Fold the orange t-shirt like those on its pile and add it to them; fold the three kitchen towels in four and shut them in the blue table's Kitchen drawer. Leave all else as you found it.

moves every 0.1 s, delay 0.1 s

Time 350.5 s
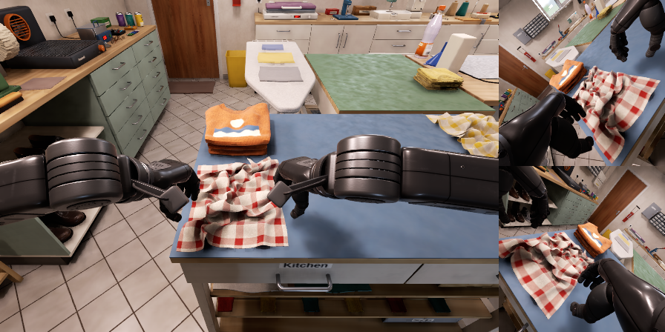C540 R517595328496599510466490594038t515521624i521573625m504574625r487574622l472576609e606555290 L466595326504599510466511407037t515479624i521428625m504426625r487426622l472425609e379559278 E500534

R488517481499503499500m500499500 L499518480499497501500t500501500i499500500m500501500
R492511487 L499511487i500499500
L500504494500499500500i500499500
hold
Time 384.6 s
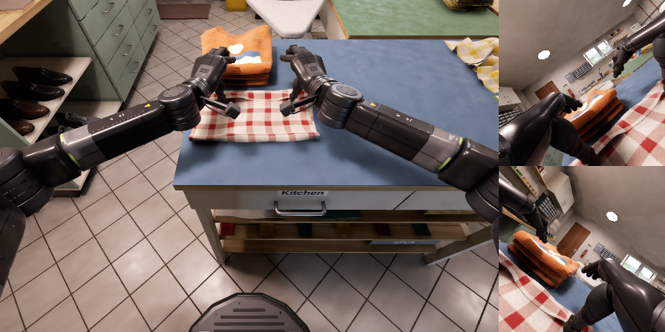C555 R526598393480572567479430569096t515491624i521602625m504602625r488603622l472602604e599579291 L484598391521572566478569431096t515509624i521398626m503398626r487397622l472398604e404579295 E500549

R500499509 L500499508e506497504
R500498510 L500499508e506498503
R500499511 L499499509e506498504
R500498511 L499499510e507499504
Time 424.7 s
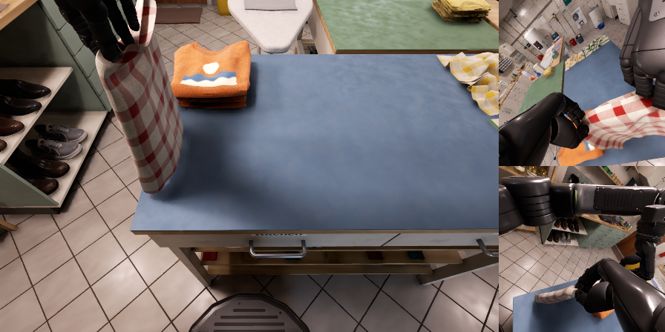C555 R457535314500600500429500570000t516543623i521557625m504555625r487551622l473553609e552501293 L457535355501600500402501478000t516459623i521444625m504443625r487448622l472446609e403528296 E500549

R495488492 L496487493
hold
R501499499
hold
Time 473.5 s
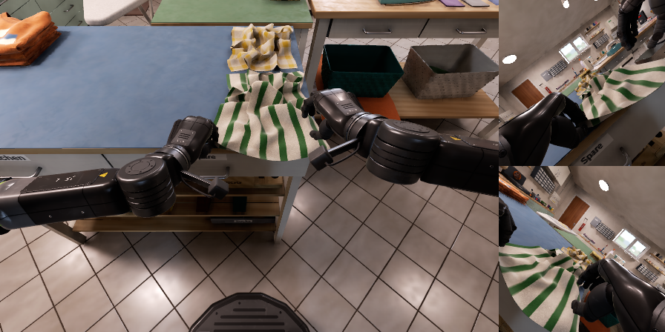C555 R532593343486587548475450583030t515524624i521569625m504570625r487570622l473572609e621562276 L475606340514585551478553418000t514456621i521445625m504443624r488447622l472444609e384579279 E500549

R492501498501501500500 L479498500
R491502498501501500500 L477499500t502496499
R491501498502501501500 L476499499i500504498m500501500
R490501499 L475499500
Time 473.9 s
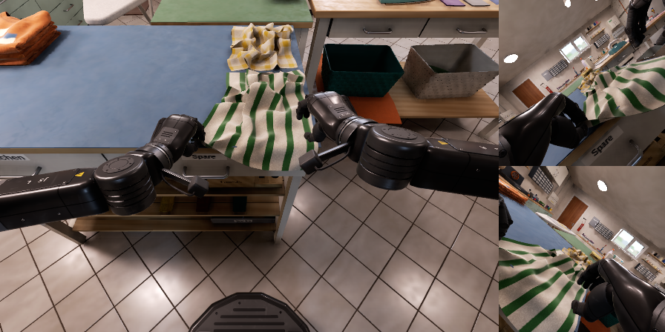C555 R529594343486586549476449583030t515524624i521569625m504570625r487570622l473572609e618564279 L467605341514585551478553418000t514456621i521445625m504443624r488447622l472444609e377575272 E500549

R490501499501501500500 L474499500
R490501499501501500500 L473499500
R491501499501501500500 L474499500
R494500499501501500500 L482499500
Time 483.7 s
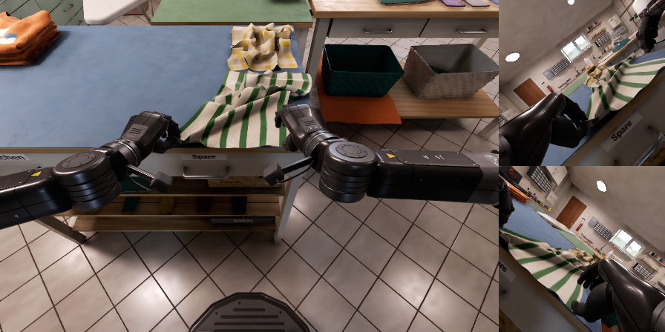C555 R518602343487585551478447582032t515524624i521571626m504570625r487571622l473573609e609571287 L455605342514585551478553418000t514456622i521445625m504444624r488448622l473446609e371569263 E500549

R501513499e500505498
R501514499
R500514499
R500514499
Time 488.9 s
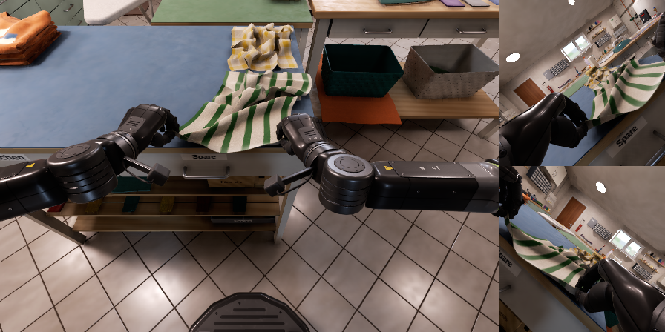C555 R519603342487585552478447582000t516544623i521557625m504554624r487552622l473553609e610571286 L455599344514585551478553418000t514456622i521445625m504444624r488448622l473446609e371567265 E500549

R503474510 L501480507
R503474511 L501480507
R503474511 L501479507500499500500
R503475511e501483503 L502478507
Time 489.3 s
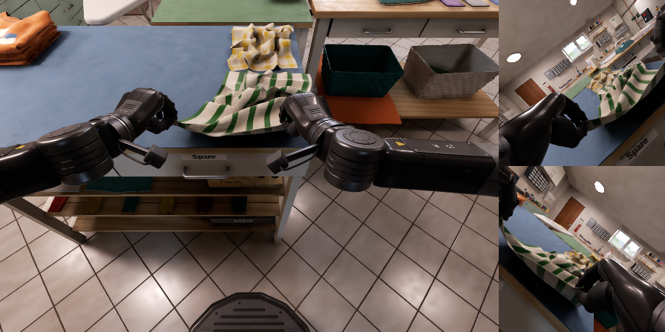C555 R520593346487585552479447582000t515544623i521557625m504554624r487552622l473553609e610566288 L455592347513585551479553418000t514456622i521445625m504444624r488448622l473446609e372565267 E500549

R504474511500501500500e500482503 L502478508
R504474511501501500500e499484503 L502477509501500500500
R504473511e500487502 L502477509502499500500
R504474511502500501500e501488501 L503476509502499500500e504490509
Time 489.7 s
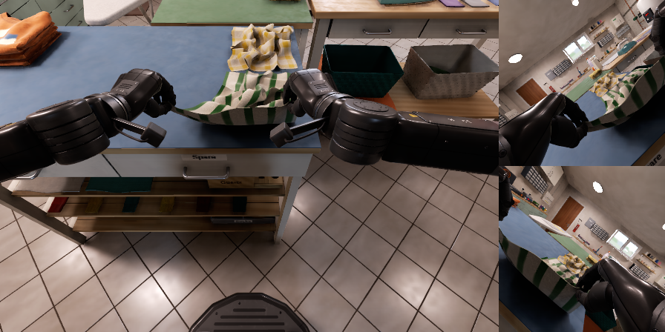C555 R521583351488584552480446582000t515544622i521557625m504554624r487551622l473553609e610559289 L455584351513584552480554418000t514456622i521445625m504444624r488448622l473446609e373562270 E500549

R504473512502500501500 L504475510502499500500
R504473513503501501500 L504473512503500500500
R505472513 L504474512503500499500
R505473513502501501500 L504473513
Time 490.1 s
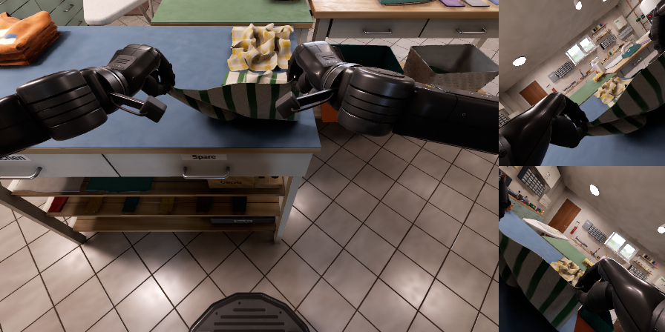C555 R523573356487583555481444581000t515544622i521557625m504554624r487551622l473553609e610555289 L457574356513583555480556420000t514456622i521445625m504444624r488448622l473446609e375558274 E500549

R505472514502500500500 L504473514502499499500
R505472514502500500500e499486501 L504471515502499500500
R505471514503500500500e499485501 L505471515503499500500
R505471514503501501500 L505470514
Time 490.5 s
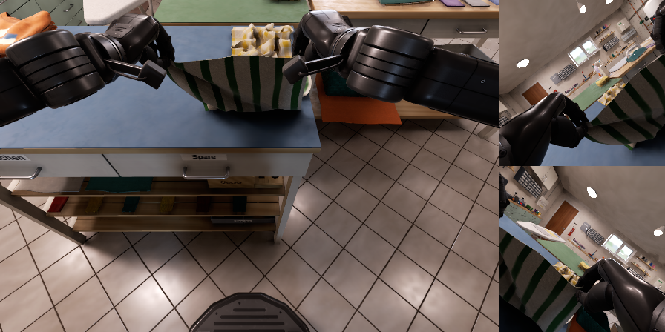C555 R525563362487581557481442579000t515544622i521557625m504554624r487552622l473553609e610550289 L458564362513581557481558421000t514456622i521445625m504444624r488448622l473446609e378555279 E500549

R505473514502501501500 L504471514503500499500
R505472514502501501500 L504470514e508486510
R505472513502500501500 L504471514502499499500
R505471512503500500500 L504470514502499500500
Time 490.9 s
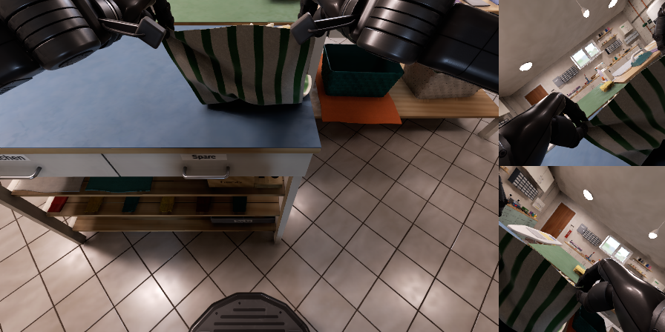C555 R526552368487580559483440578000t515544622i521557625m504554624r487552622l473553609e609546290 L460553368514580559482561422000t514456622i521445625m504444624r488448622l473446609e382550283 E500549

R505471512503501500500 L504471514503499500500
R504471512 L504470513
R504471512502501501500e494487503 L504471512502499499500
R503471511502500501500e495486502 L503470511502500499500
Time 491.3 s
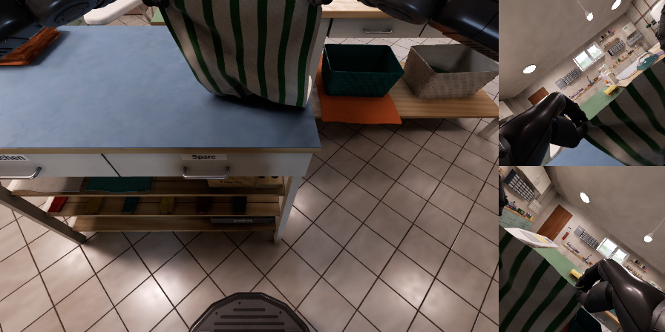C555 R528541373487578561484437576000t515544622i521557625m504554624r487552622l473553609e607541291 L462542373513578561483563424000t514456622i521445625m504444624r488448622l473446609e386546287 E500549

R503472510503500501500e495489502 L503471511503500499500
R503472509503500501500e494491503 L503471510503500500500
R503471509503500501500e495490502 L503471509503499499500
R503472509503500500500e493489503 L503471508504500499500
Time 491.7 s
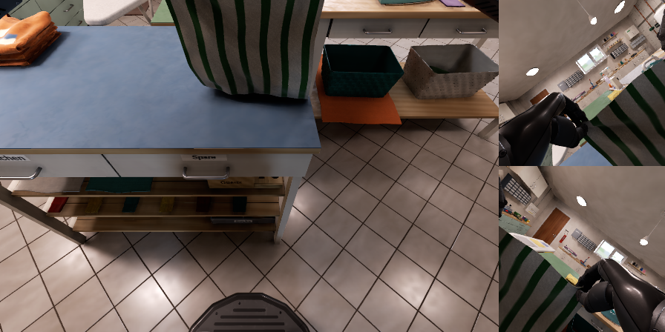C555 R529531378486576564484435574000t515544622i521557625m504554624r487551622l473553609e605537292 L463531378514576564484565426000t514456622i521445625m504444624r488448622l473446609e390541290 E500549

R503471509504500500500e494489502 L502471509504500499500
R503471508504500501500 L502470508504500499500
R503472508504501501500 L502472508503500499500
R502471508503500501500 L503471507504500500500
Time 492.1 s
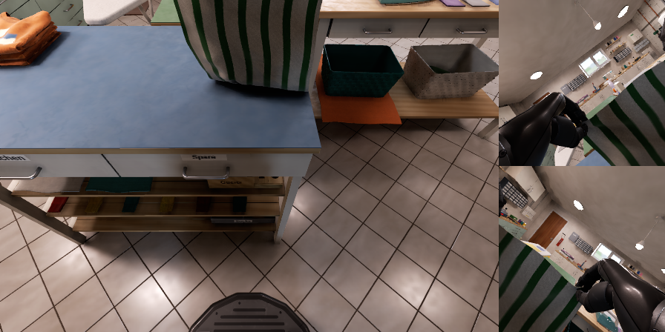C555 R530520382486573567485432571000t515544622i521557625m504554624r487552622l473553609e602533293 L464520382515573567485569429000t514457622i521445625m504444624r488448622l473446609e393537293 E500549

R502471508504500501500 L502472508504500500500
R503470507504500501500 L502471507504500499500e510486504
R502472506 L501471507503500499500
R502470506503500501500 L502471506503500499500
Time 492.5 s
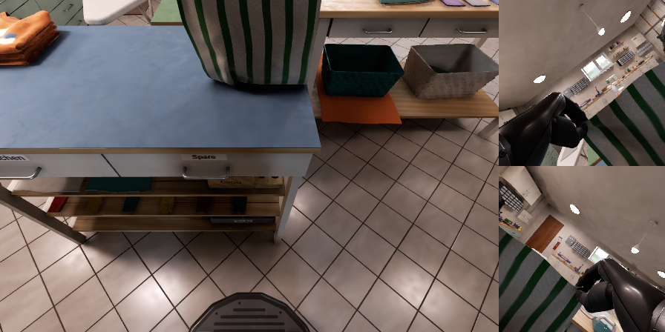C555 R531509385485570570486429569000t515544622i521557625m504554624r487552622l473553609e599529294 L464509385515570570485572432000t514457622i521445625m504444624r488448622l473446609e397532294 E500549

R502471506504500501500 L502471506503500499500
R502472506504500500500e491487501 L502471506504500499500
R502471506504500500500 L502471506504500500500
R502470505504500501500 L502471505504500500500
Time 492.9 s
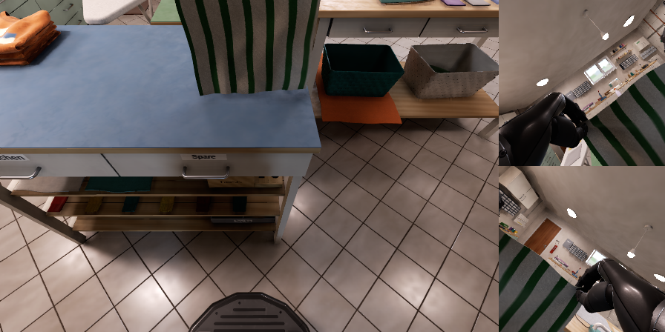C555 R532498388485567573486425565000t515544622i521557625m504554624r487552622l473553609e596524294 L465498388516567573486575435000t514457622i521445625m504444624r488448622l473446609e402527295 E500549

R501472504503500501500 L501472504503499499500
R501481502 L501481503
R500492500501500500500
L500499499501500500500
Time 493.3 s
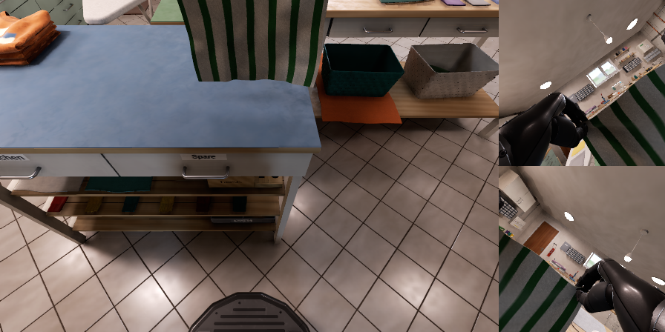C555 R532490390484565575486424563000t515544622i521557625m504554624r487552622l473553609e593521295 L466490390516565575487576437000t514457622i521445625m504444624r488448622l473446609e406524296 E500549

hold
hold
hold
hold
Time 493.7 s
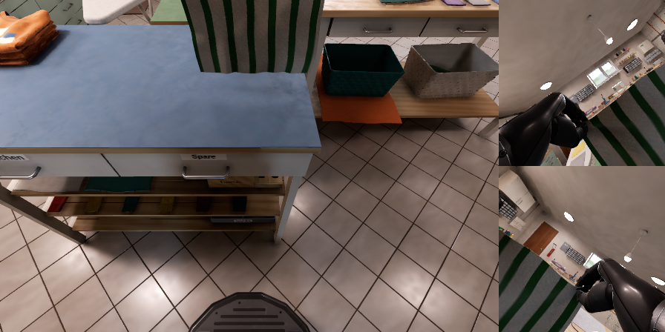C555 R532491390484564575487424563000t515544622i521557625m504554624r487552622l473553609e593521294 L466490390516564575487577437000t514457622i521445625m504444624r488448622l473446609e405524296 E500549

hold
E500499
E500484
E500460
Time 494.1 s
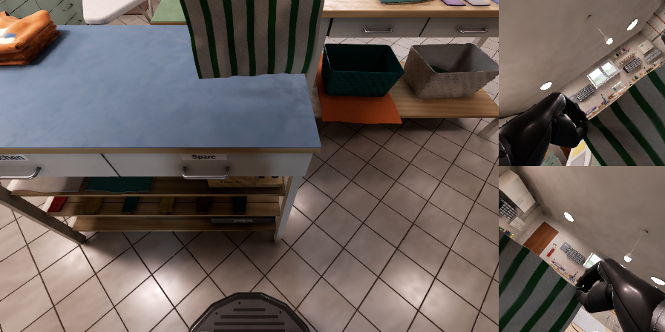C554 R532491390484564575487424563000t515544622i521557625m504554624r487552622l473553609e593522294 L466491390516564575487577437000t514457622i521445625m504444624r488448622l473446609e405525296 E500548

E500437
R500498499 E500432
L500498499 E500448
hold
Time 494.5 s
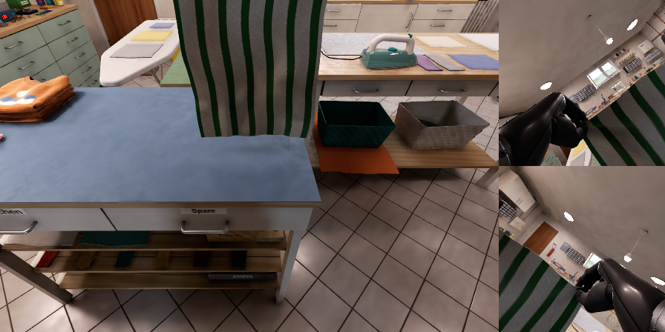C540 R532496387484565575487424563000t515544622i521557625m504554624r487552622l473553609e593527292 L465496387516564575487577437000t514457622i521445625m504444624r488448622l473446609e405530293 E500534

hold
hold
hold
hold
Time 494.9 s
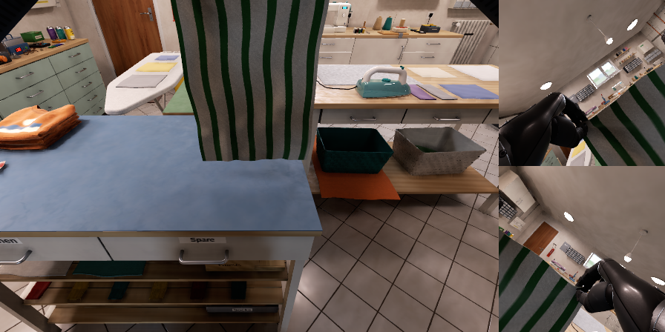C538 R532497387484564575487424563000t515544622i521557625m504554624r487552622l473553609e593528291 L465497387516564575487577437000t514457622i521445625m504444624r488448622l473446609e405531293 E500531

hold
hold
hold
hold
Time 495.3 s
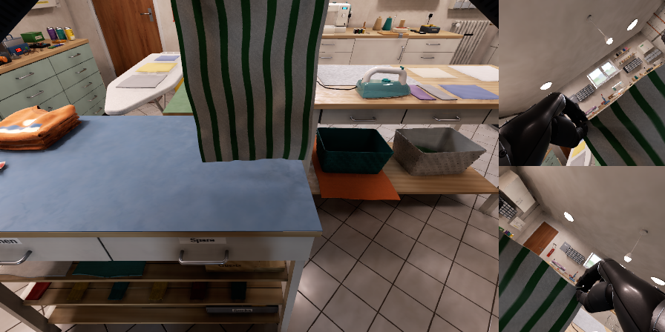C538 R532497387484564575487424563000t515544622i521557625m504554624r487552622l473553609e593528291 L465497387516564575487577437000t514457622i521445625m504444624r488448622l473446609e405531293 E500531

hold
hold
hold
hold
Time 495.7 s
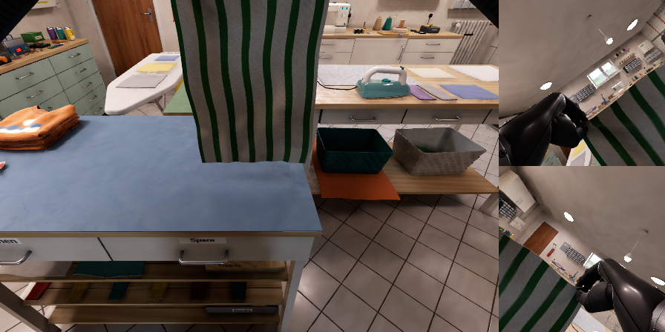C538 R532497387484564575487424563000t515544622i521557625m504554624r487552622l473553609e593528291 L465497387516564575487577437000t514457622i521445625m504444624r488448622l473446609e405531293 E500531

hold
hold
hold
hold
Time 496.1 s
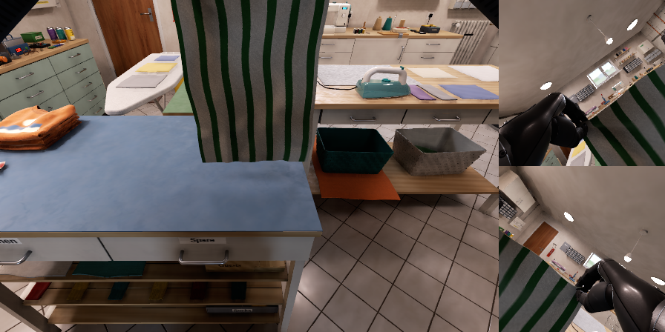C538 R532497387484564575487424563000t515544622i521557625m504554624r487552622l473553609e593528291 L465497387516564575487577437000t514457622i521445625m504444624r488448622l473446609e405531293 E500531

hold
hold
hold
hold
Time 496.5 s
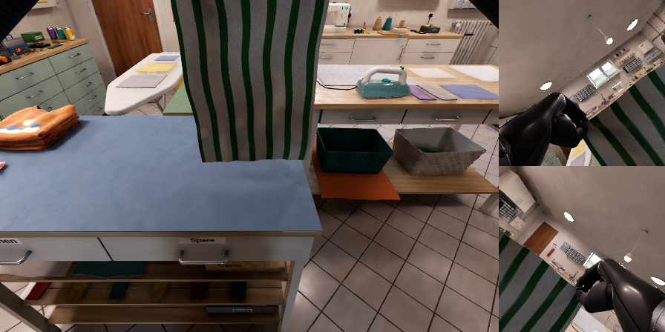C538 R532497387484564575487424563000t515544622i521557625m504554624r487552622l473553609e593528291 L465497387516564575487577437000t514457622i521445625m504444624r488448622l473446609e405531293 E500531

B500502500
B501506500
B503514500
B505522500
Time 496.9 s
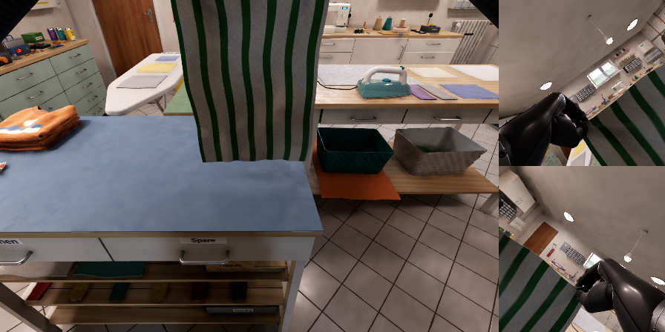C538 R532497387484564575487423563000t515544622i521557625m504554624r487552622l473553609e592528292 L465496387516564575487577437000t514457622i521445625m504444624r488448622l473446609e404531293 E500531

B507530500
B508537500
B510543500
B511549500
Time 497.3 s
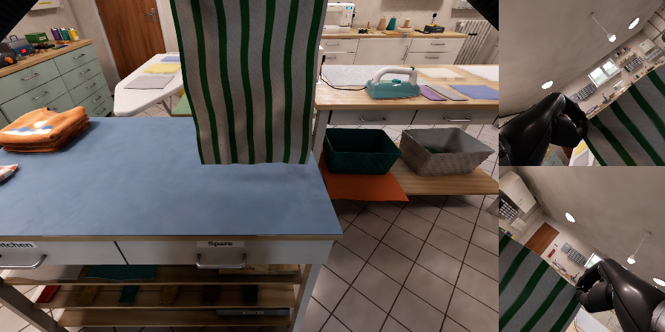C538 R532497387484565575487424563000t515544622i521557625m504554624r487552622l473553609e592528292 L465497387516564575487577437000t514457622i521445625m504444624r488448622l473446609e405531293 E500531

B512555500
B513560500
B514563501
B515567501
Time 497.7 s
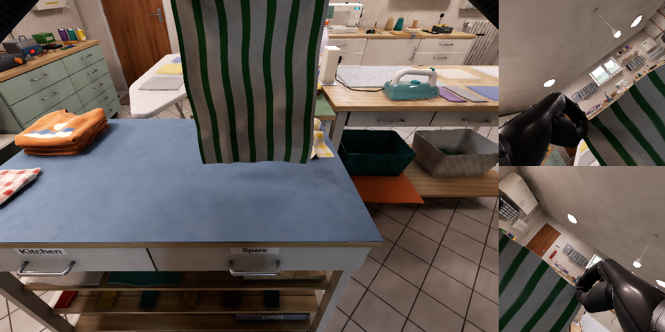C538 R532497387484564575487424563000t515544622i521557625m504554624r487552622l473553609e592528292 L465497387516564575487577437000t514457622i521445625m504444624r488448622l473446609e405531293 E500531

B515570500
B516572500
B516573500
B516573501
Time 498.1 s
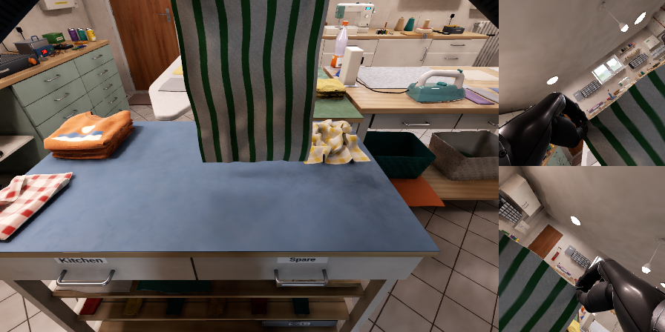C538 R532497387484564575487424563000t515544622i521557625m504554624r487552622l473553609e593528291 L465497387516564575487577437000t514457622i521445625m504444624r488448622l473446609e405531293 E500531

B516572500
B516571500
B515569500
B514565501
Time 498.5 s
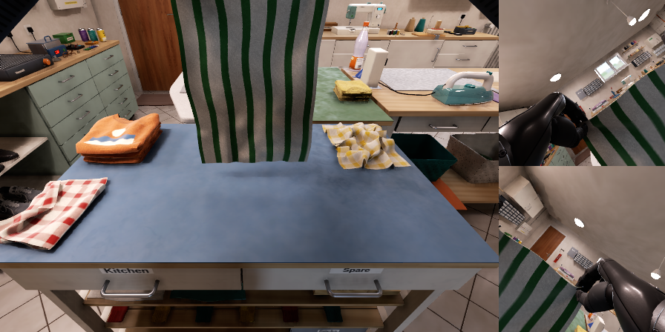C538 R532497387484565575487424563000t515544622i521557625m504554624r487552622l473553609e593528291 L465497387516564575487577437000t514457622i521445625m504444624r488448622l473446609e406531293 E500531

B514561500
B513556500
B511551500
B509545500
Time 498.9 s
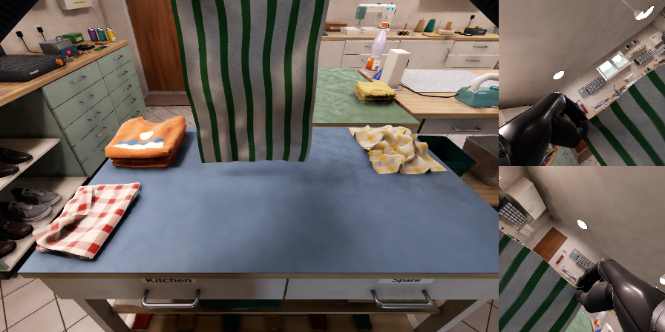C538 R532497387484565575487424563000t515544622i521557625m504554624r487552622l473553609e593528291 L466497387516564575487577437000t514457622i521445625m504444624r488448622l473446609e406531293 E500531

B508538500
B507531500
B506524501
B504516500
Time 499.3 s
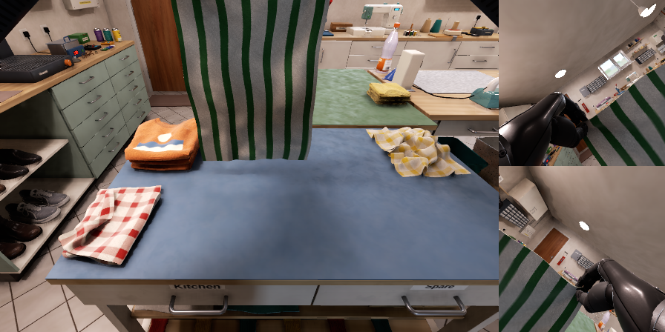C538 R532497387484564575487424563000t515544622i521557625m504554624r487552622l473553609e594528291 L466497387516564575487577437000t514457622i521445625m504444624r488448622l473446609e406530293 E500531

B502508500
hold
L503498497
hold
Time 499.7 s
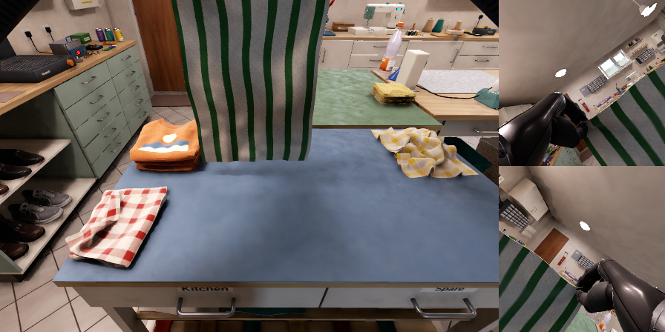C538 R532497387484564575487424563000t515544622i521557625m504554624r487552622l473553609e593528291 L466497387516564575487577437000t514457622i521445625m504444624r488448622l473446609e406530293 E500531

hold
hold
hold
hold
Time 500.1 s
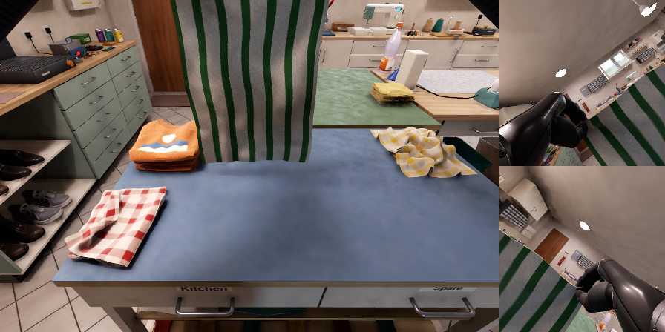C538 R532497387484565575487424563000t515544622i521557625m504554624r487552622l473553609e593528291 L465497387516564575487577437000t514457622i521445625m504444624r488448622l473446609e406531293 E500531

hold
hold
hold
hold
